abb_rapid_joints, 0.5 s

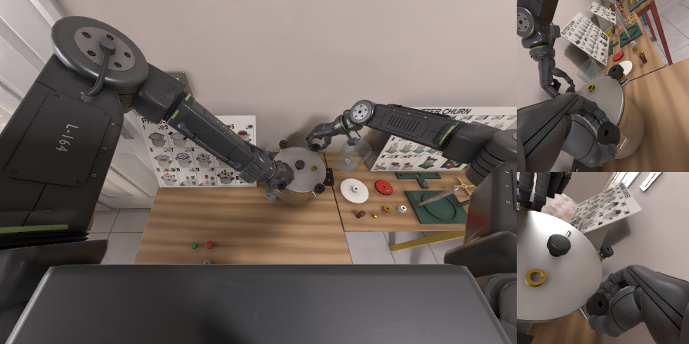R joints 81 51 -103 82 116 -43 -51, 559 -226 163, -1 -3 -100, 40 91 -3, 25, tips 12 21 104, 20 60 105, 5 59 105, -8 34 54, -18 33 49. L joints 105 6 -134 115 30 -30 91, 394 -77 164, 0 0 -100, -51 86 0, 25, tips 11 -21 104, 19 -59 105, 4 -58 104, -8 -33 50, -18 -33 45. Torso joints 874. Base. Head 0 58. Camera 124 0 679, 53 0 -85, 0 -100 0
T_ROB_R: MoveAbsJ [81.4,51.3,-102.8,81.5,115.8,-43.4,-51.3], vmax, fine, tool0;
T_ROB_R: g_MoveTo 25.5;
T_ROB_R: Set_thumb [11.6,21.4,104.0];
T_ROB_R: Set_index [19.9,59.9,105.5];
T_ROB_R: Set_middle [5.1,59.0,105.0];
T_ROB_R: Set_ring [-8.1,33.7,53.6];
T_ROB_R: Set_little [-17.7,32.9,48.7];
T_ROB_L: MoveAbsJ [105.5,5.9,-133.8,114.6,30.4,-30.1,91.0], vmax, fine, tool0;
T_ROB_L: g_MoveTo 25.1;
T_ROB_L: Set_thumb [11.1,-20.5,103.6];
T_ROB_L: Set_index [19.5,-58.9,105.0];
T_ROB_L: Set_middle [4.4,-57.6,103.9];
T_ROB_L: Set_ring [-8.1,-33.3,50.4];
T_ROB_L: Set_little [-17.7,-33.1,44.9];
Set_torso [873.6];
Set_base [0.0,0.0,0.0];
Set_head [-0.1,58.0];

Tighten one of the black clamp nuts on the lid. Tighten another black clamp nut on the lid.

T_ROB_R: MoveAbsJ [85.9,54.7,-110.3,102.8,49.3,-41.5,56.3], vmax, fine, tool0;
T_ROB_R: g_MoveTo 10.5;
T_ROB_R: Set_thumb [13.9,28.3,102.7];
T_ROB_R: Set_index [19.3,54.5,104.5];
T_ROB_R: Set_middle [4.6,56.5,104.0];
T_ROB_R: Set_ring [-8.0,33.6,49.9];
T_ROB_R: Set_little [-17.4,33.0,45.2];
T_ROB_L: MoveAbsJ [111.0,-3.2,-144.7,96.2,14.3,22.3,71.9], vmax, fine, tool0;
T_ROB_L: g_MoveTo 10.1;
T_ROB_L: Set_thumb [13.8,-34.0,100.5];
T_ROB_L: Set_index [18.8,-51.3,103.5];
T_ROB_L: Set_middle [4.7,-53.8,102.8];
T_ROB_L: Set_ring [-8.1,-33.8,48.3];
T_ROB_L: Set_little [-17.7,-34.1,43.6];
